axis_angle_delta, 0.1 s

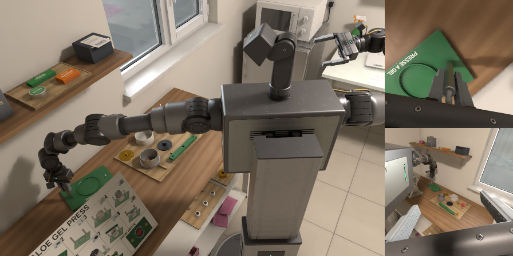R 375 -236 556, -4 99 -15, 92 10 38, 110. L 100 889 79, 0 0 -100, 11 99 0, 17. Base. Camera -723 218 1156, 74 6 -66, 2 -100 -7

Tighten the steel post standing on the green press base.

right position: 0.0 0.1 0.0
left position: -0.1 0.1 0.0; rotation: 0.00 0.00 -1.00 30.9; gripper: 0.0
base: 0.0 0.0 0.0
